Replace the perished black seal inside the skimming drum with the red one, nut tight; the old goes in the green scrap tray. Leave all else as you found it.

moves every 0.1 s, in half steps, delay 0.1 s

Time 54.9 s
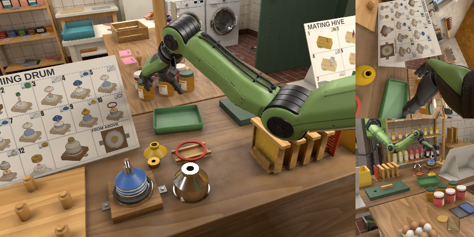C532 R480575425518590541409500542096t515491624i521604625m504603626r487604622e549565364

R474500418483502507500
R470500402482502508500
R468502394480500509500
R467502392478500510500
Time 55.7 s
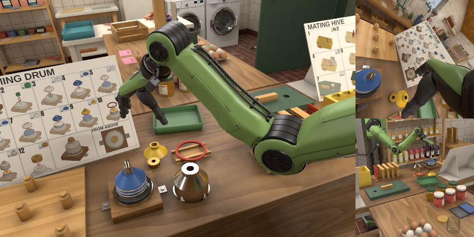C532 R468576384506599514409500542096t515488623i521604625m504606625r487607622e540573346

R466512395478496510500
R469528400479496507500
R479558429487496505500
R489590465492498502500
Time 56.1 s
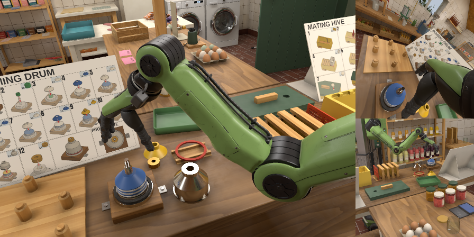C532 R462582364500600501408500539096t515488623i521604625m504606625r487607622e538577335

R497604490
R499596498
R499580498
R501566497
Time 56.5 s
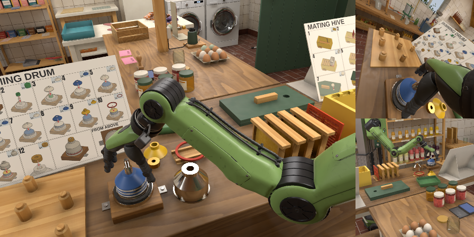C532 R461601363500600500408501539096t515488623i521604625m504606625r487607622e545584331

R502548499
R500534500
R501516502
R500508500
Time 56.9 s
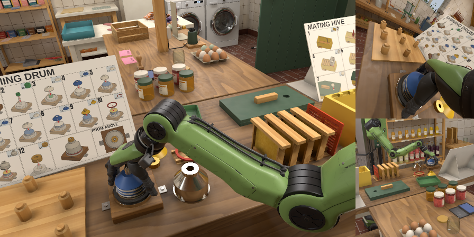C532 R461609363500600500408500539096t515488623i521604625m504606625r487607622e547586330

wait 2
Rt500506501i500497501m500497500r500496500
Ri500495501m500495500r500494500
Rt500505501i500496500m500495500
Ri500502500m500501500r500496500
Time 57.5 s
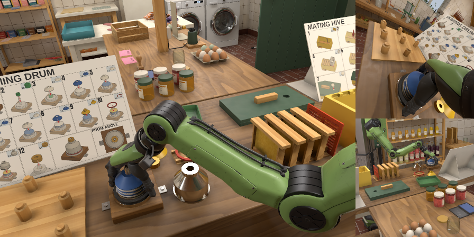C532 R461609363500600500408500539093t515494624i521600626m504603625r488602622e547586330

Rt500506501i500502499m500501500r500497500
Rt500507501i500501500m500499500
Rt500507501i500498501r500498500
Rt500506501m500498500
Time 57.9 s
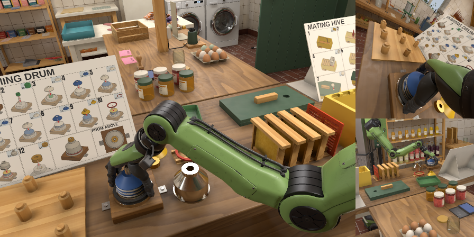C532 R461609363500600500408500539091t515497625i521602625m504602625r488599622e547586330

hold
Rr500499500
hold
hold
R500500500
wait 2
R501498502
R501496502
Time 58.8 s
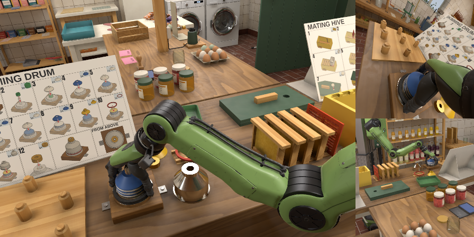C532 R461609363500600499408501539089t515497625i521601626m504602625r488597622e547586330

R501496502
R501494502
R501490502
R500484500
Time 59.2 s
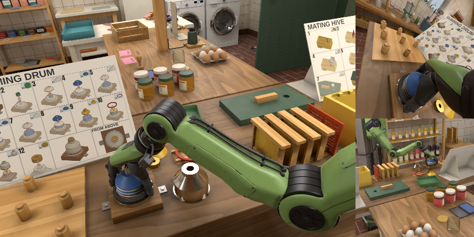C532 R461608363500600500408500539089t515497625i521601626m504602625r488597622e547586330

R498480501
R498478501
R501476502
R500476500
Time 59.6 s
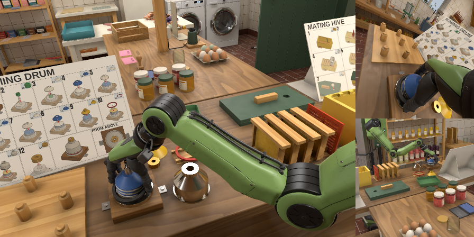C532 R461603363500600500408500539084t515501625i521599626m504601625r488597622e546585330

R500476500t499500500r500502500
R499478498t500499500
Rt500493499i500501499m500498500
R500496500
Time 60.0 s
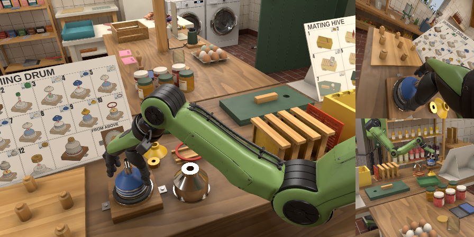C532 R461599363500600500408500539084t515501625i521599626m504601625r488599622e544584331

Ri500501499
R500502500t500492498i500509497m500506500r500507500
R500510500t500492498m500507500r500508500
R500520500
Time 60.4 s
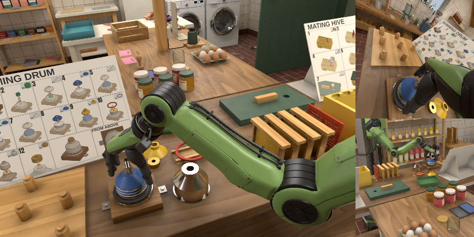C532 R461600363500600500408500539096t515490623i521600626m504604625r488605622e544584331

R500526500
R502528499
R500528500
R500526500
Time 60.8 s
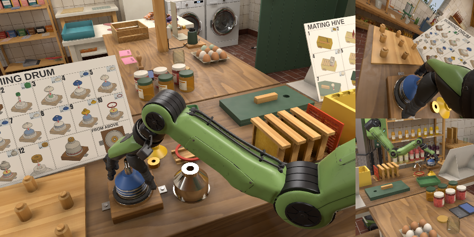C532 R461605363500600500408500539096t515488623i521601626m504606625r488607622e546586330

R501522502
R501520502
R500512500
Ri501505498
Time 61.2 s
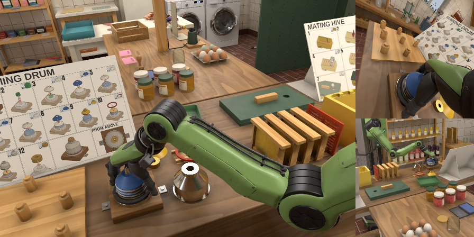C532 R461609363500600500408500539096t515488623i521601626m504606625r488607622e547586330

R502504499500500500500i501506498
Ri501507498
Ri500504499
hold
